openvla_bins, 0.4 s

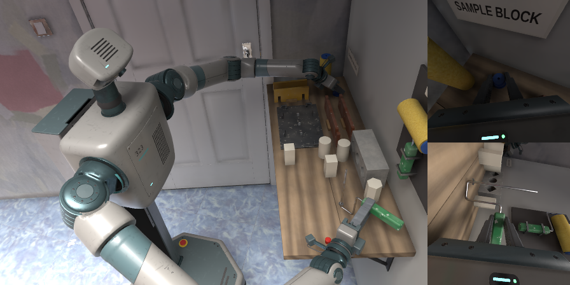R 470 194 1016, 66 -58 47, -16 -72 -67, 29. L 586 -248 1578, 70 24 67, 48 54 -70, 35. Base. Camera 997, -16 -72 -67

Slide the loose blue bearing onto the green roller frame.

128 128 128 128 128 128 39 122 113 104 129 132 132 62 128 128 128
